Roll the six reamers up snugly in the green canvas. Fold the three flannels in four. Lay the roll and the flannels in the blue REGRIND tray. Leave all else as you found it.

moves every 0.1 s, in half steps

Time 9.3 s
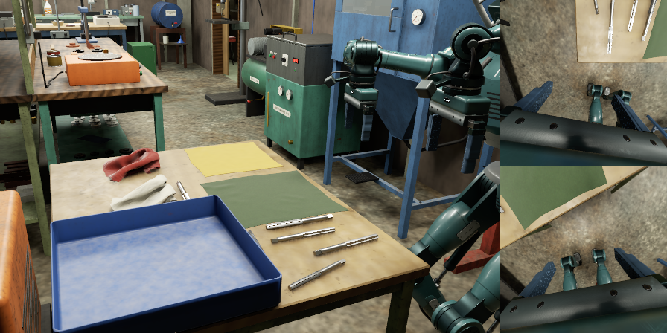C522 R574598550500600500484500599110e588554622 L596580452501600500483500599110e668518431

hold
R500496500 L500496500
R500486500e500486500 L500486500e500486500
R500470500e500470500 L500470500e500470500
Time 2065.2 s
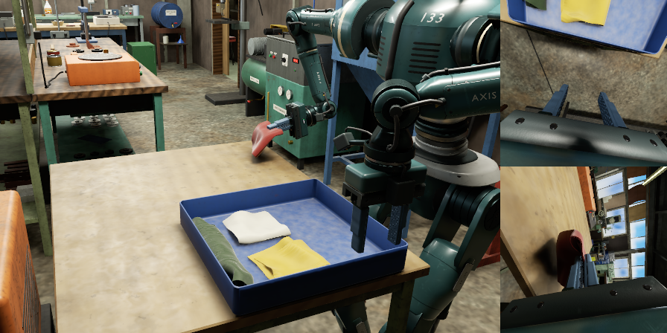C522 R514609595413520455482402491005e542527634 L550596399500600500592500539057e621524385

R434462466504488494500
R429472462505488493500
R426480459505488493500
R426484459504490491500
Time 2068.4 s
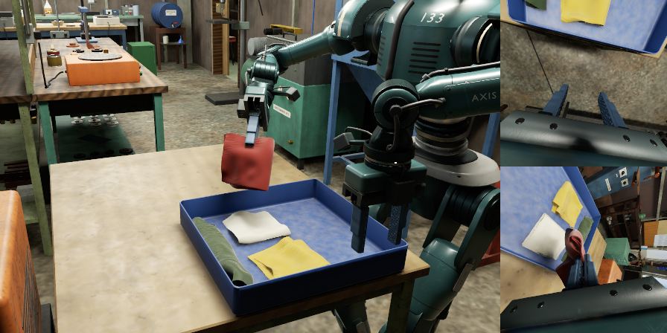C522 R502587489486559421490419442005e518559606 L550596399500600500592500539057e621524385

R569500450503470501500
R567502451503470501500
R567502451502470499500
R569502450502470499500
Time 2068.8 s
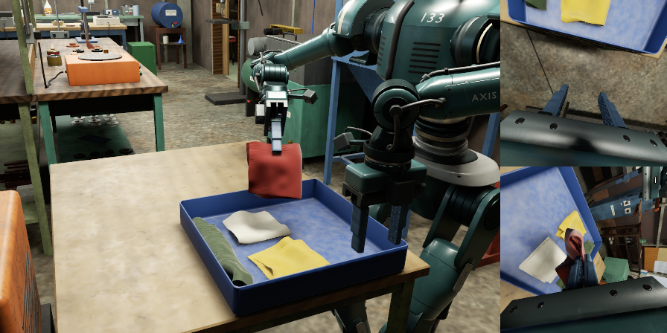C522 R517587478503561420503420440005e513563596 L550596399500600500592500539057e621524385

R567502451500472500500e488526441
R567506451500474500500e491526437
R569508450500478500500
R569510450498480501500
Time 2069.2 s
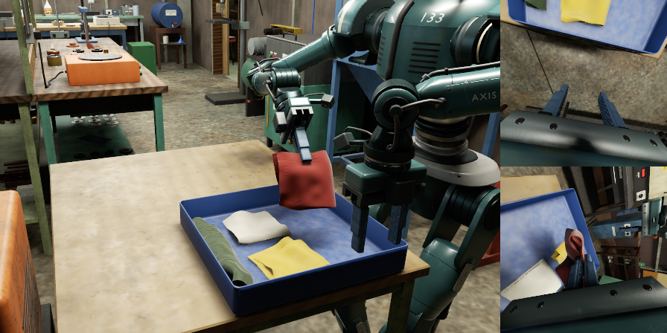C522 R531589467518561423514421441005e511568582 L550596399500600500592500539057e621524385

R571512449497482499500
R568516448497484499500
R563518451497486499500
R557522453497488499500
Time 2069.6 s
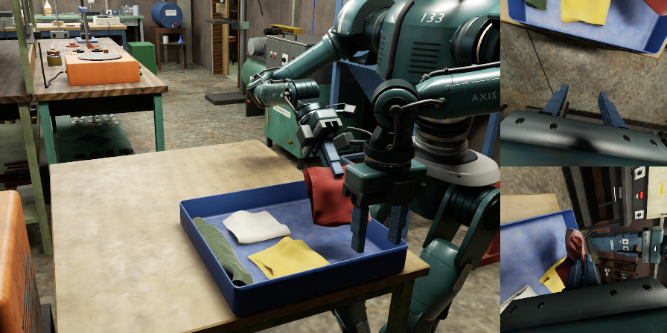C522 R546592456528559425521420444005e512574569 L550596399500600500592500539057e621524385

R545528460497492499500
R532532466498494501500
R521532476
R513526482
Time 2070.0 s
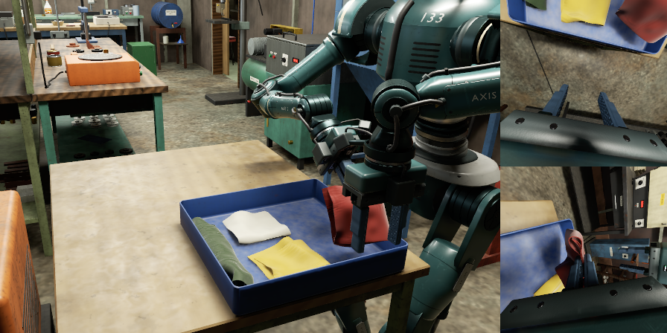C522 R553598449532559425524419446005e515578560 L550596399500600500592500539057e621524385

R506516490
R502508495
hold
hold
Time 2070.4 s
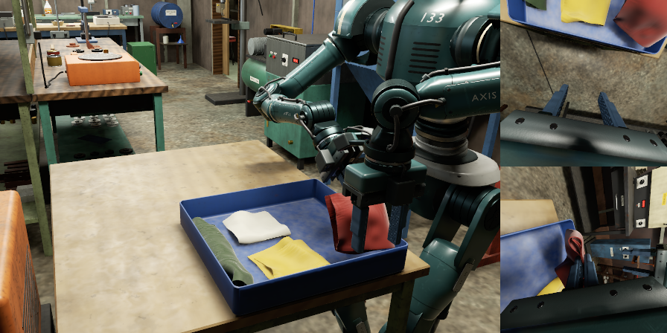C522 R554601447532559425524419446005e516579559 L550596399500600500592500539057e621524385

hold
hold
hold
hold
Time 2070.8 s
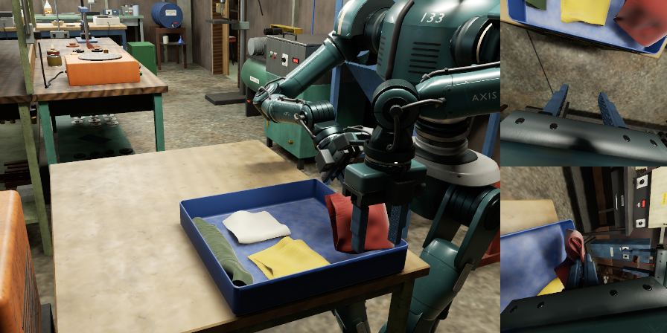C522 R554601447532559425524419446005e516579559 L550596399500600500592500539057e621524385

hold
hold
R499504503502500499500
R498510505504500500500
R496514506505500502500
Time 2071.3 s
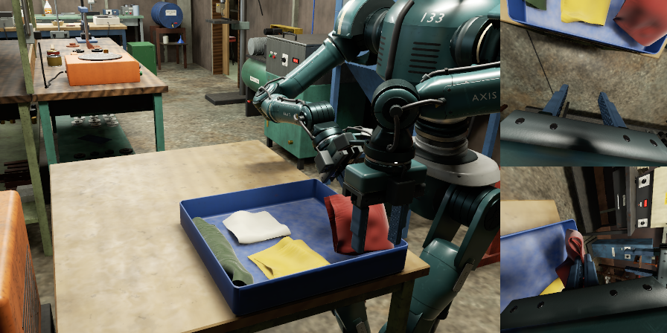C522 R554602448532560427523420445005e516579559 L550596399500600500592500539057e621524385

R494518510506502504500
R493522513509502504500
R494524514511500504500
R492522515511500504500
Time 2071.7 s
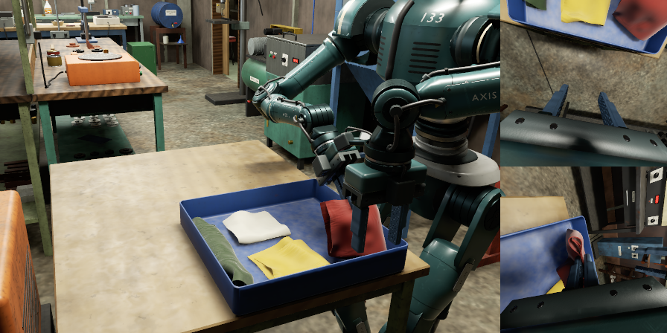C522 R553606450530565430525424440005e516579560 L550596399500600500592500539057e621524385

R491520518509500504500
R492518520509500504500
R493518521509500504500
R493518521508500503500
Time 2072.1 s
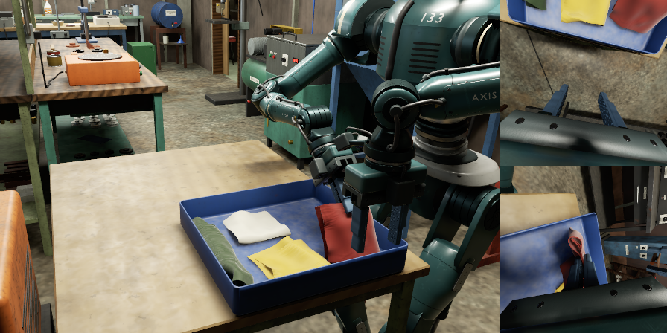C522 R551611455527571435527429435005e515578562 L550596399500600500592500539057e621524385

R492518520508498503500
R492518520511498504500
R490518521511500504500
R491518522509500504500
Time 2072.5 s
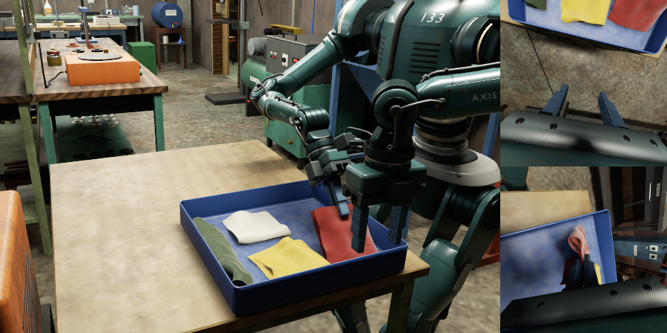C522 R549615459526576440529435430005e514577564 L550596399500600500592500539057e621524385

R493518521506500504500
R492518520506500504500
R493516517505500502500
R494514514505500502500
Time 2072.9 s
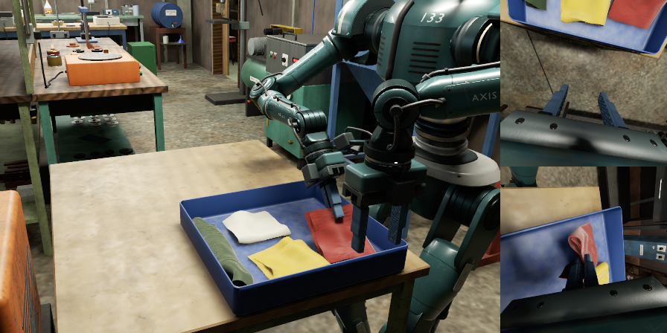C522 R547618463524578443530438428005e514576566 L550596399500600500592500539057e621524385

R498510510
hold
R500500500
hold
R498500501
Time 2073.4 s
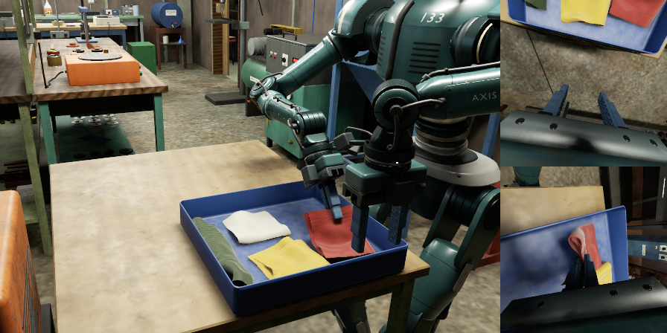C522 R547619464524579444530439427005e514576567 L550596399500600500592500539057e621524385

hold
R500500500
hold
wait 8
R500502500497500499500
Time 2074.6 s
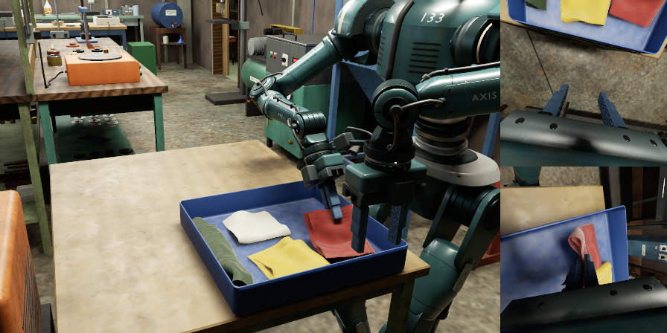C522 R547619464524579444530439427005e514576567 L550596399500600500592500539057e621524385

R499506503495500498500
R498510505494500496500
R496512506492500497500
R496514506489500496500
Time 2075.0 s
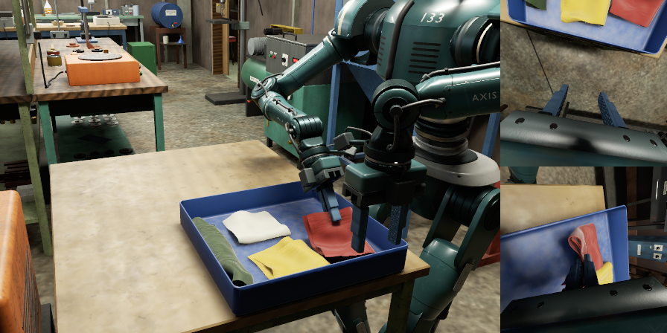C522 R546621465525576440529435430005e515577570 L550596399500600500592500539057e621524385

R498516505487500496500
R497516504487500496500
R497514504488500495500
R497510504491500496500
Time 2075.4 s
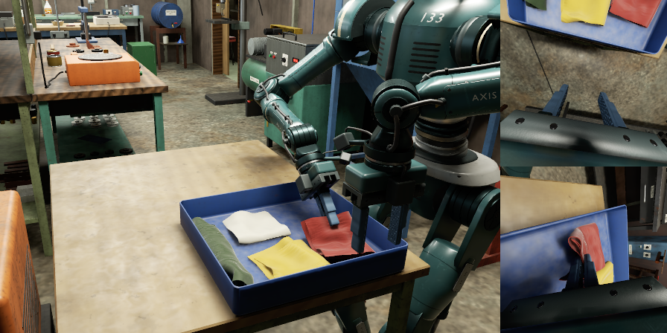C522 R546624466528568433527427437005e517579575 L550596399500600500592500539057e621524385

R499508503
R500504500497500499500
hold
hold
hold
